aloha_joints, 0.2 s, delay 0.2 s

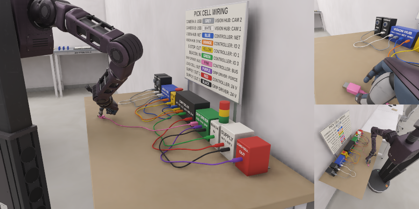R joints -6 72 -67 123 -51 -35 148, 258 -176 29, 12 58 -81, 98 -19 1, 15, tips 13 20 104, 13 59 106, 6 37 63, -8 34 55, -18 33 50. Torso joints 802. Base. Camera -605 -929 417, 84 46 -30, 48 -88 -2
[-0.104, 1.258, -1.174, 2.155, -0.884, -0.605, 2.589, 0.19, 0.013, 0.020, 0.104, 0.013, 0.059, 0.106, 0.006, 0.037, 0.063, -0.008, 0.034, 0.055, -0.018, 0.033, 0.050, 0.802, 0.000, 0.000, 0.000]

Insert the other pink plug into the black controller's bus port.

[-0.096, 1.187, -1.181, 2.106, -0.870, -0.612, 2.554, 0.19, 0.013, 0.020, 0.104, 0.012, 0.058, 0.105, 0.006, 0.037, 0.063, -0.008, 0.034, 0.055, -0.018, 0.033, 0.050, 0.802, 0.000, 0.000, 0.000]
